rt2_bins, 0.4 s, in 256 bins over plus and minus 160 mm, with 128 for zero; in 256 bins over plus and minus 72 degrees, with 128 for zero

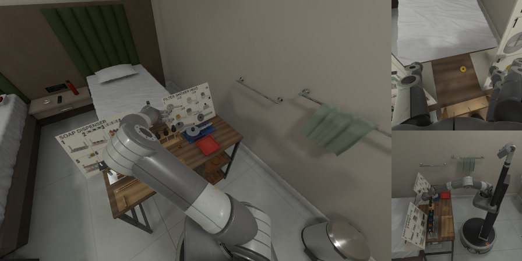R 756 385 166, 69 17 -70, 24 -97 0, 152, tips 0 -93 176, 30 123 159, 0 90 178, -30 124 157. Base. Camera 19 150 824, 67 -6 -74, -8 -100 0

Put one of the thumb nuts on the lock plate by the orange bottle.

0 121 141 128 128 128 128 0 128 128 128 128 128 128 128 128 128 128 128 128 128 128 128
